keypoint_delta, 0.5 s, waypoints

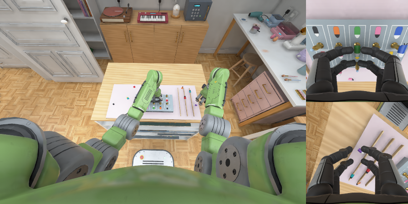R 360 703 396, -1 100 -8, -87 -5 -49, 19, tips 18 -18 146, 18 18 147, -18 18 147, -18 -18 146. L 7 726 417, 0 100 -2, -100 0 5, 14, tips 19 15 130, 18 -15 130, -18 -9 131, -18 9 131. Base. Camera 784, 0 88 48, 100 0 0

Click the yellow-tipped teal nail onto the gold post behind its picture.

R498492497508498478500502534t500499500i500500500m500500500r500500500 L494486503491500498509500498t500505501i500496501m500490500r500510500 B500499500
